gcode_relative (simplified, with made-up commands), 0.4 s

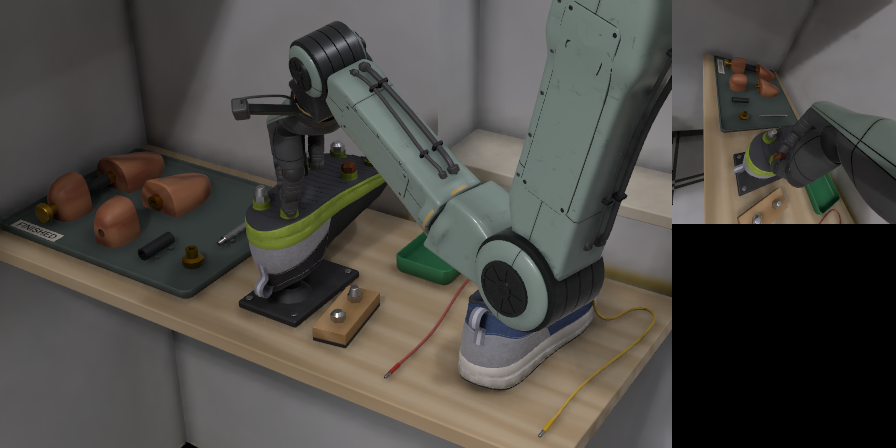R 575 -190 975, 5 5 -100, 69 -72 0, 2, tips 23 40 148, 21 70 149, 8 52 83, -13 49 73. Camera -183 850 1647, 48 -73 -49, -84 -53 -4

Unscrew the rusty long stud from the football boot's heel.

G91 G1 X0.6 Y0.4 Z-0.8 A-2.7 B2.9 C22.6 S0.0
M100 (middle) 0.1 0.1 -3.1
M100 (ring) 0.0 1.2 -3.1
